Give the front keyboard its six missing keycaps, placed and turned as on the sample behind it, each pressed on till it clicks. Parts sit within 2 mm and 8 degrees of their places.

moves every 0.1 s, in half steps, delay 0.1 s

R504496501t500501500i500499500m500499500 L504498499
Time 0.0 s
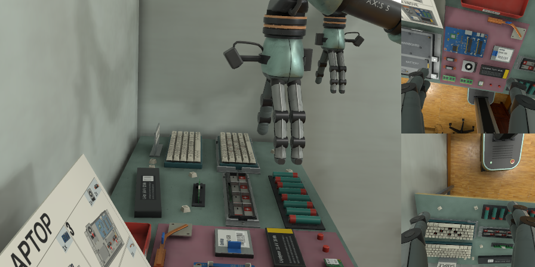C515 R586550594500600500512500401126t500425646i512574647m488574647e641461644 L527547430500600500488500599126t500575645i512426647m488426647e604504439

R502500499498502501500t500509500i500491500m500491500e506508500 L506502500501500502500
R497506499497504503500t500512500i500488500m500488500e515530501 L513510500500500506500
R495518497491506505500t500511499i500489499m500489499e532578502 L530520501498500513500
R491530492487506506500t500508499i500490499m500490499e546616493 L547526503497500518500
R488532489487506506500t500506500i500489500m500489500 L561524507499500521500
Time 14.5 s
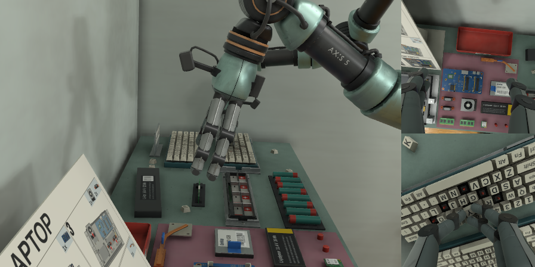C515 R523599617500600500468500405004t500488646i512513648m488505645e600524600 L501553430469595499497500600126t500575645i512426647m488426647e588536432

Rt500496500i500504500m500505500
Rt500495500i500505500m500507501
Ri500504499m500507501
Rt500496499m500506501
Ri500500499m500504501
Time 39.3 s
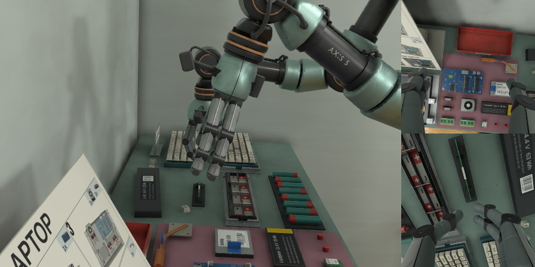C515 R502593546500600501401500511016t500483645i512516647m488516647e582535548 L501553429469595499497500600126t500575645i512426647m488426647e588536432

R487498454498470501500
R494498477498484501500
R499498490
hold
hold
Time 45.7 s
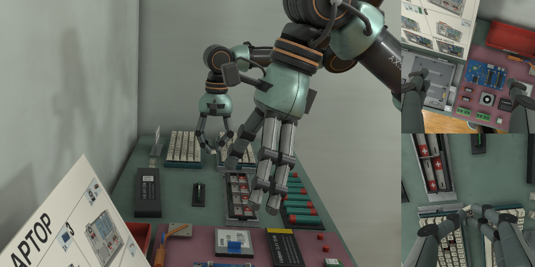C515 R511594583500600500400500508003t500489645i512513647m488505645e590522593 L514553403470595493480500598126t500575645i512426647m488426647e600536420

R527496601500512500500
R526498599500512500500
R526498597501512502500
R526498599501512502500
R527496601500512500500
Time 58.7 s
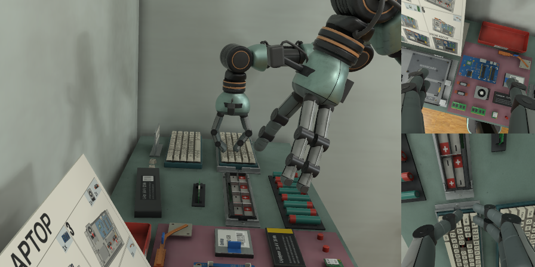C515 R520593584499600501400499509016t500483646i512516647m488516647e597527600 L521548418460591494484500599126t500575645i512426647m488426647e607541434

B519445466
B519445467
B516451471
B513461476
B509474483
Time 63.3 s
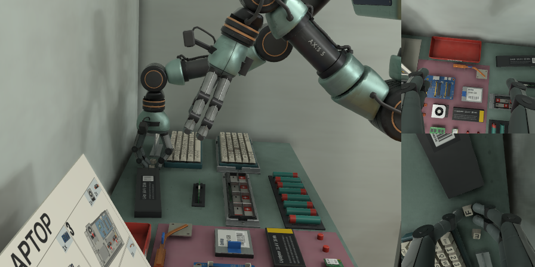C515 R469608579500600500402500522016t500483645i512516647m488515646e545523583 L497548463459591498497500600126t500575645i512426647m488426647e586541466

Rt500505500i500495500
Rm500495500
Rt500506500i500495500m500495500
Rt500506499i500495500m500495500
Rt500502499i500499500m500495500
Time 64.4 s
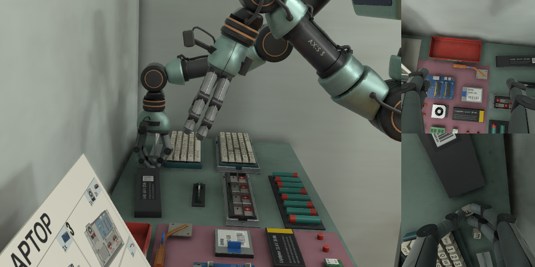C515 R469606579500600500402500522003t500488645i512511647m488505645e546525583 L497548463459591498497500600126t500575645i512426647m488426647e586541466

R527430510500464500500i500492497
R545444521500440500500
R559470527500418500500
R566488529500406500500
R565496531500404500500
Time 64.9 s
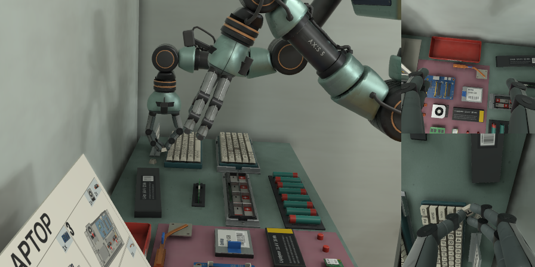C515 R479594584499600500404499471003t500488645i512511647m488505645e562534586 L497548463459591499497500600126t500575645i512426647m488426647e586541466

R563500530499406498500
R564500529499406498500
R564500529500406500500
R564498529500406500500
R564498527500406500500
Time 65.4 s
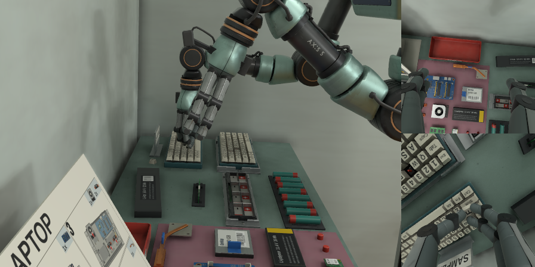C515 R495594592500600500454500411003t500488645i512511647m488505645e575539593 L497548463459591499497500600126t500575645i512426647m488426647e586541466

R563498530500406500500
R563500532500404500500
R563500530500406500500
R564498529500406500500
R564498529500406500500
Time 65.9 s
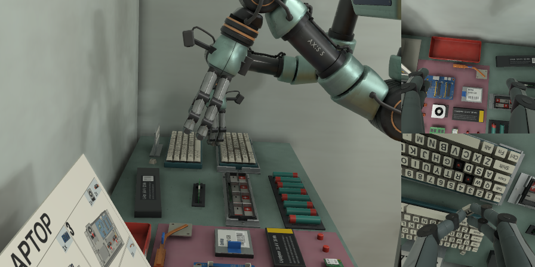C515 R512594599500600500539500408003t500488645i512511647m488505645e592540604 L497548463459591498497500600126t500575645i512426647m488426647e586541466

R562498528500410500500
R554498524502418499500
R540500518500440500500
R525500511500462500500
R514498504500482500500
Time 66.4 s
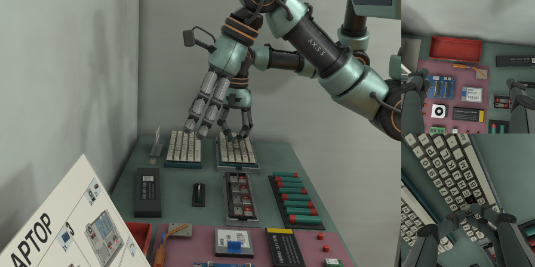C515 R526594606500600500592500461003t500488645i512511647m488505645e606535616 L497548463459591498497500600126t500575645i512426647m488426647e585541466

R504498501500494500500
hold
R502498499
hold
R502502499500502500500
R500508500
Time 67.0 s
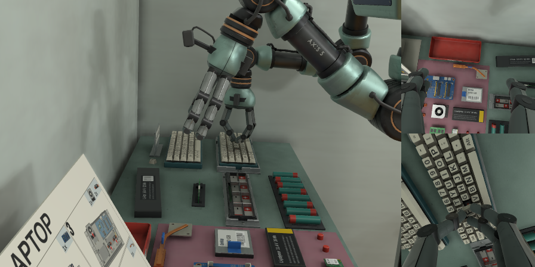C515 R528594607500600500595500469003t500488645i512511647m488505645e607534618 L497548463459591498497500600126t500575645i512426647m488426647e585541466

R500514500500504500500t500504499i500491496
R503518501502504499500
R503516501502504499500
R502510499
R502504499
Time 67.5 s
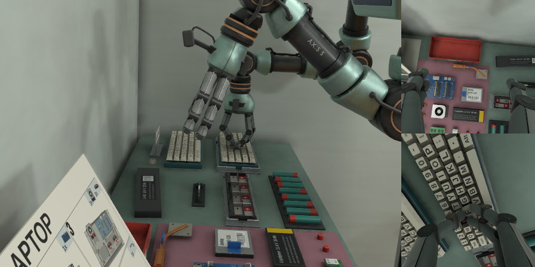C515 R528599607500600500594500466004t500487646i512510647m488505645e607535615 L497548463459591498497500600126t500575645i512426647m488426647e585541466

hold
R502500499
hold
Rt500504499i500494498
Rt500501499i500498499
Rt500499500i500501500m500501500
Rt500497500i500502500m500503500
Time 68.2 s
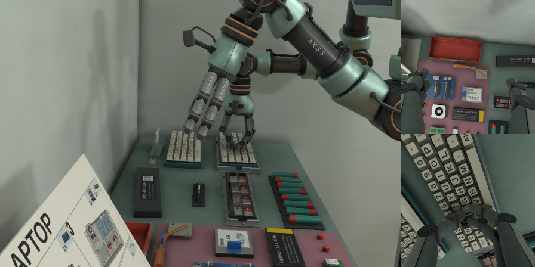C515 R528599607500600501594500465004t500487646i512511647m488505645e607535615 L497548463459591498497500600126t500575645i512426647m488426647e585541466

Rt500496500i500503499m500504500
Rt500495500i500504499m500505500
Rt500495500i500503500m500507501
Rm500506501
Rm500505501
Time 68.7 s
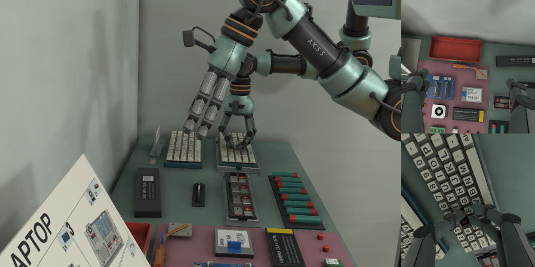C515 R528599607500600501594500465013t500483645i512515646m488510645e607535615 L497548463459591498497500600126t500575645i512426647m488426647e585541466

R502498499m500503501
Rm500502501
Rt500501500
hold
R502498499499500498500
R506492500496500493500
R512486498494500487500
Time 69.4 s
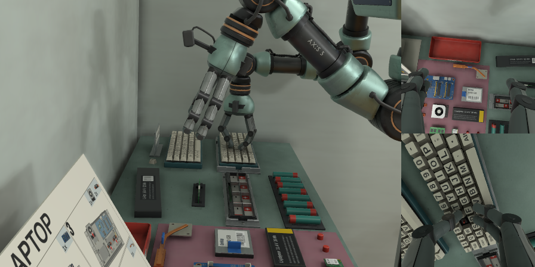C515 R528599607502600500594498465017t500482645i512516647m488515646e606535616 L497548463459591498497500600126t500575645i512426647m488426647e585541466

R518488498494500483500t500501500
R520492498494500483500
R514500498
R506510500
R504518499
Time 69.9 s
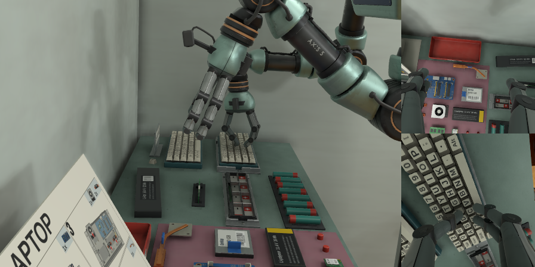C515 R532597607513599495593486466016t500483645i512516647m488515646e603535617 L497548463459591498497500600126t500575645i512426647m488426647e585541466

R502520499
R506526498
R508528497t500497502
R509528495t500495503
R511526496496500495500t500493505
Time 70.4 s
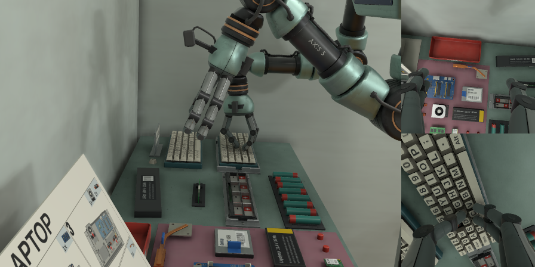C515 R531600608511599497593489466011t500488642i512516647m488516646e603535616 L497548463459591499497500600126t500575645i512426647m488426647e585541466

Rt500491505
Rt500490506
R513522496t500488507
R513502496t500487507
R513484494t500486507
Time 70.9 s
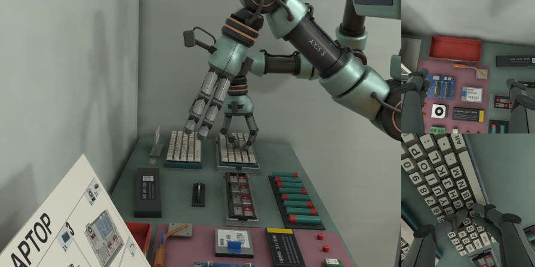C515 R530600608511599496593488466011t500488643i512516647m488516647e603535616 L497548463459591499497500600126t500575645i512426647m488426647e585541466

R503474497499504496500t500488505
R493466498501512497500t500494502
R479460492504536501500t500505498
R463458489508564499500t500508496
R449470487510582499500
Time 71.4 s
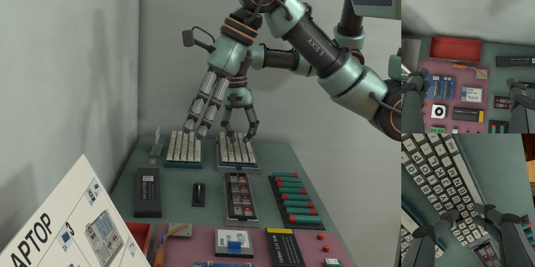C515 R528591606512599495584487448021t500478648i512516647m488516647e599535617 L497548463459591498497500600126t500575645i512426647m488426647e585541466

R442486485512588498500
R442494483513590500500
R444498485511592501500
R444498485511594501500
R444498485511594501500
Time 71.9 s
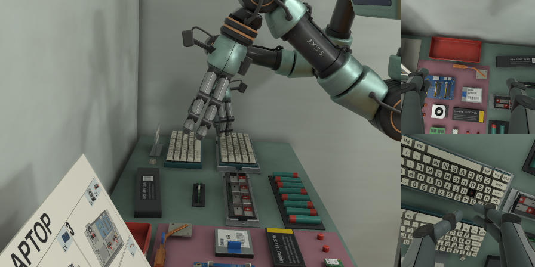C515 R514589603510599496526494404016t500483646i512516647m488516647e588538610 L497548463459591498497500600126t500575645i512426647m488426647e585541466

R442498485509594501500
R442498485509594501500
R442498485509592501500
R442498485507592502500
R444498485507594502500
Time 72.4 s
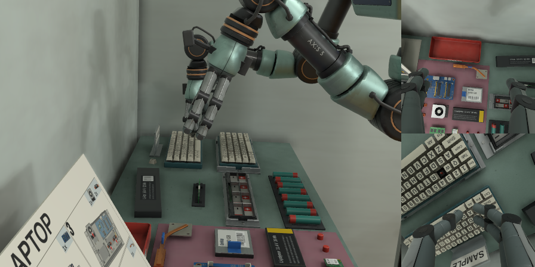C515 R496589599506600498436502423016t500483646i512516647m488516647e571536600 L497548463459591498497500600126t500575645i512426647m488426647e586541466

R447498486507594502500
R442498485506594504500
R442498485506594504500
R442500485505594503500
R445506487503590503500
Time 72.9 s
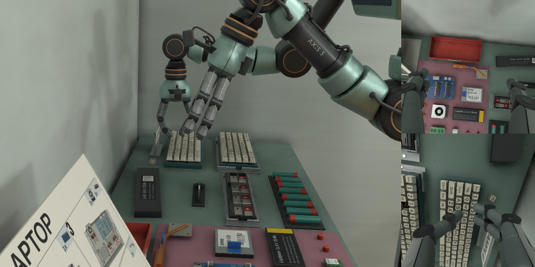C515 R482589595503600499400503491016t500483646i512516647m488516647e560533595 L497548463459591498497500600126t500575645i512426647m488426647e586541466

R451524487501584504500
R459540490501574504500
R475540494501546504500
R491532497501518502500
R502516499501504502500
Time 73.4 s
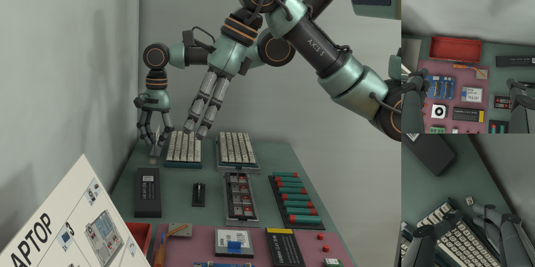C515 R469597592501600499418501557016t500483646i512516647m488516647e548526590 L497548463459591498497500600126t500575645i512426647m488426647e586541466

hold
hold
hold
R502508499
R501518502
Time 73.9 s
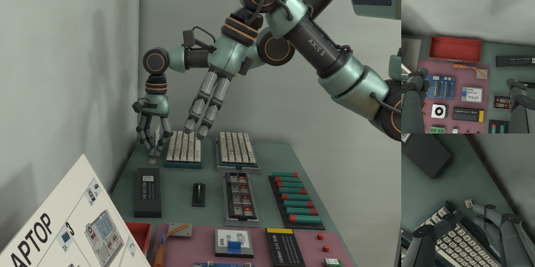C515 R469598592500600499418500558016t500483646i512516647m488516647e548526590 L497548463459591498497500600126t500575645i512426647m488426647e586541466

R501530502502500499500
R501538502
R502534499
R502520499
R504508499
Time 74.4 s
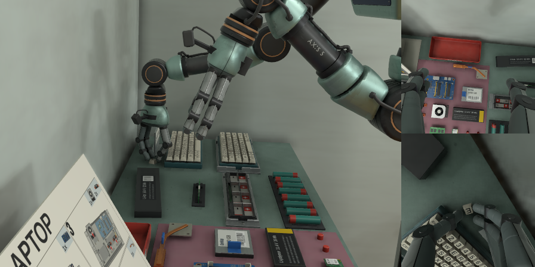C515 R469607592500600500418500558016t500483646i512516647m488516647e544523590 L497548463459591498497500600126t500575645i512426647m488426647e586541466

R504502501
hold
hold
Rt500504500i500496500m500496500
Rt500505500i500495500m500495500
Rm500495500
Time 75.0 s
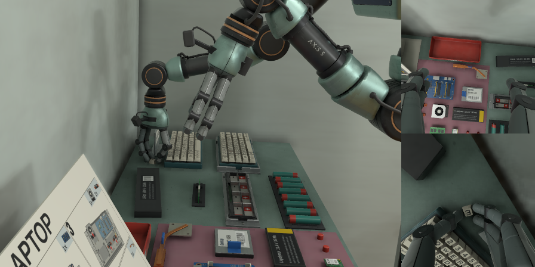C515 R469608592500600500418500558016t500483646i512516647m488515647e544523590 L497548463459591498497500600126t500575645i512426647m488426647e586541466

Rt500506500i500495500m500495500
Rt500506500i500495500m500495500
Rt500502499i500499500m500495500
Rt500503498i500498499m500499499
Rt500507497i500496498m500498499
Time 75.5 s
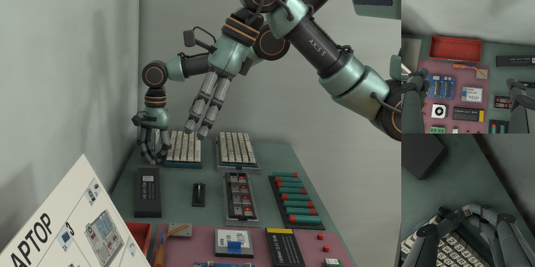C515 R469607592500600500418500558007t500485647i512511647m488507647e544523590 L497548463459591499497500600126t500575645i512426647m488426647e586541466

R503502501t500509497i500495498m500498498
R503488501m500498499
R503470501i500495498
R509438503500496500500t500505498i500493497
R520416504500484500500
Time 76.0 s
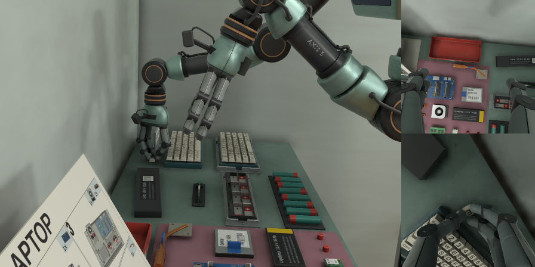C515 R469603592500600500418500557003t500488645i512512647m488505645e548526590 L497548463459591498497500600126t500575645i512426647m488426647e586541466

R547424508500456500500
R572444514500430500500
R590470517499414498500
R597488519499404498500
R599498520499402498500
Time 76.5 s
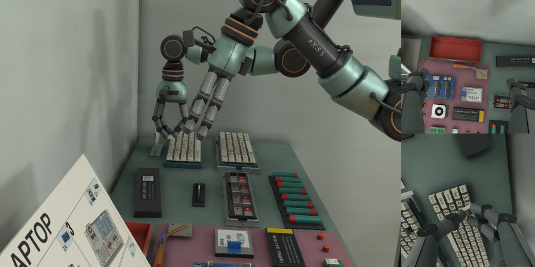C515 R483589595500600500401500515003t500488645i512512647m488505645e563534594 L497548463459591499497500600126t500575645i512426647m488426647e586541466

R601500519500400500500
R601498519499400498500
R597498519499404498500
R595506519499406498500
R588514517499412498500
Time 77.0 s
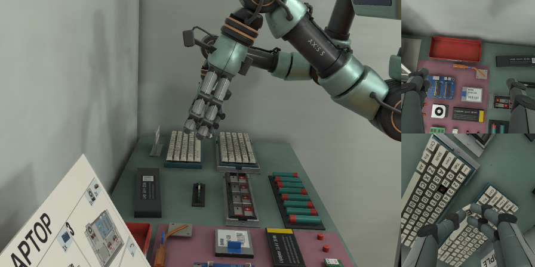C515 R512589601500600500435500424003t500488645i512512647m488505645e594539608 L497548463459591499497500600126t500575645i512426647m488426647e586541466

R558520510500440500500
R529524505500470500500
R511518501499488498500
hold
R502500499
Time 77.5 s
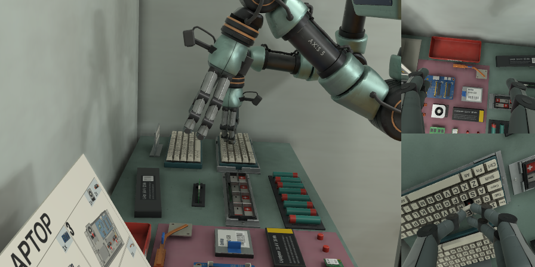C515 R523594603500600500468500405003t500488645i512512647m488505645e602537611 L497548463459591498497500600126t500575645i512426647m488426647e585541466

hold
hold
hold
R502502499501502502500t500504499i500492497
R501508497
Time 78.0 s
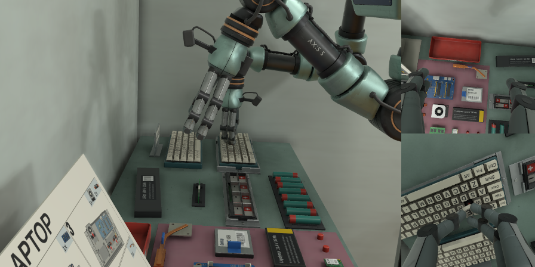C515 R523594603500600500468500405003t500488645i512512647m488505645e602537611 L497548463459591498497500600126t500575645i512426647m488426647e585541466

R501516497500504500500
R501520497500506500500
R502516499501506502500
R504510499
hold
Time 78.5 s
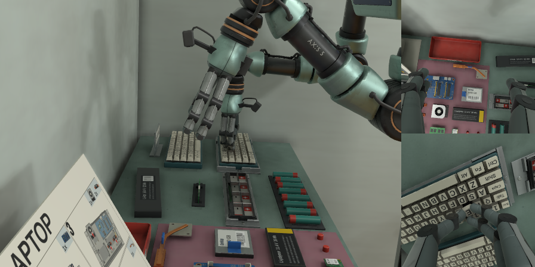C515 R523598603500600500465500406003t500488646i512511647m488505645e602538609 L497548463459591498497500600126t500575645i512426647m488426647e585541466

R502500499
hold
hold
Rt500503499i500494498
Rt500501499i500498499
Rt500499500i500501500m500501500
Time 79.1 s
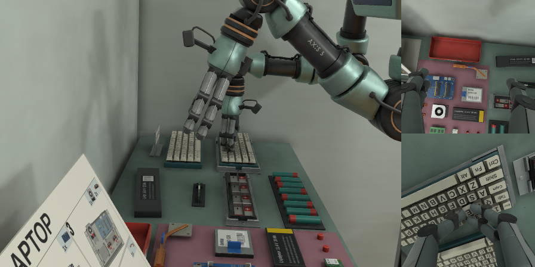C515 R523599603499600500464500407004t500487646i512511647m488505645e603538609 L497548463459591498497500600126t500575645i512426647m488426647e585541466

Rt500498500i500502500m500503500
Rt500497500i500503500m500504500
Rt500496500i500504500m500505500
Ri500503500m500507501
Rt500499500m500507502
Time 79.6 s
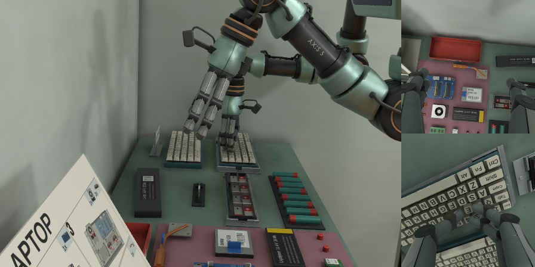C515 R523599603499600500464500407013t500483646i512516647m488510645e603538609 L497548463459591498497500600126t500575645i512426647m488426647e585541466

hold
hold
R500492494492500503500
R500488487485500505500m500501500
R501488483481500506500
